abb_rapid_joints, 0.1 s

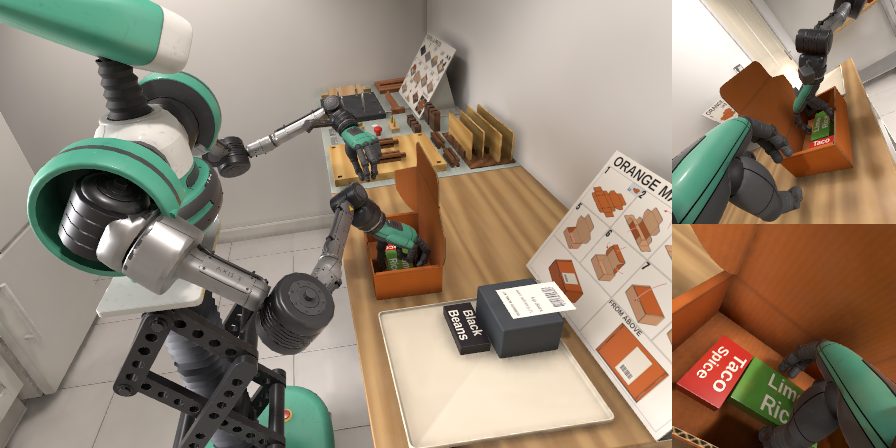R joints 53 17 -77 96 17 -84 76, 473 41 906, 1 0 -100, 100 -4 1, 69, tips 15 4 124, 24 88 126, 6 88 126, -9 40 61, -21 39 56. L joints 7 44 10 101 100 -81 -62, 433 276 1025, 15 -38 -91, -33 85 -41, 36, tips 15 -21 124, 24 -73 125, 6 -73 125, -10 -40 66, -21 -39 59. Torso joints 350. Base. Camera 321 -757 1549, 1 84 -54, 99 -9 -12
T_ROB_R: MoveAbsJ [53.3,16.9,-76.9,95.7,17.3,-83.8,76.5], vmax, fine, tool0;
T_ROB_R: g_MoveTo 68.5;
T_ROB_R: Set_thumb [15.0,4.4,124.4];
T_ROB_R: Set_index [23.8,87.6,125.7];
T_ROB_R: Set_middle [6.3,88.3,125.6];
T_ROB_R: Set_ring [-9.4,40.3,61.4];
T_ROB_R: Set_little [-21.2,39.1,55.7];
T_ROB_L: MoveAbsJ [6.9,44.1,9.7,101.1,100.3,-81.4,-61.8], vmax, fine, tool0;
T_ROB_L: g_MoveTo 36.3;
T_ROB_L: Set_thumb [15.1,-21.5,124.1];
T_ROB_L: Set_index [24.0,-72.8,125.1];
T_ROB_L: Set_middle [6.2,-72.8,124.8];
T_ROB_L: Set_ring [-10.5,-40.0,65.9];
T_ROB_L: Set_little [-21.1,-39.1,59.4];
Set_torso [349.6];
Set_base [0.0,0.0,0.0];

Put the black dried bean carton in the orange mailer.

T_ROB_R: MoveAbsJ [53.4,17.0,-76.7,96.0,17.5,-84.0,76.4], vmax, fine, tool0;
T_ROB_R: g_MoveTo 68.3;
T_ROB_R: Set_thumb [14.9,4.7,124.4];
T_ROB_R: Set_index [23.7,87.1,125.7];
T_ROB_R: Set_middle [6.2,88.6,125.6];
T_ROB_R: Set_ring [-9.4,40.3,63.2];
T_ROB_R: Set_little [-21.2,39.1,57.4];
T_ROB_L: g_MoveTo 37.1;
T_ROB_L: Set_thumb [15.3,-21.3,124.1];
T_ROB_L: Set_middle [6.2,-73.0,124.9];
T_ROB_L: Set_ring [-10.3,-40.0,65.9];
T_ROB_L: Set_little [-21.3,-39.1,59.1];
Set_base [0.0,0.1,0.0];
